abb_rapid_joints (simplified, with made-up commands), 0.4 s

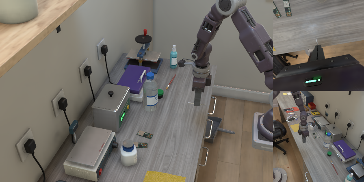R joints 31 42 3 120 -8 18 -24, 395 -210 124, 0 0 -100, 5 -100 0, 1. Camera 305 865 984, 25 -76 -60, -95 -30 -3
MoveAbsJ [31.1,41.9,3.2,120.4,-7.6,17.8,-24.4], v10, fine, tool0;
g_MoveTo 1.0;

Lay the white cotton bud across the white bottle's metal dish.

MoveAbsJ [15.7,39.1,3.1,114.7,-4.4,26.4,-12.3], v300, fine, tool0;
g_MoveTo 0.0;
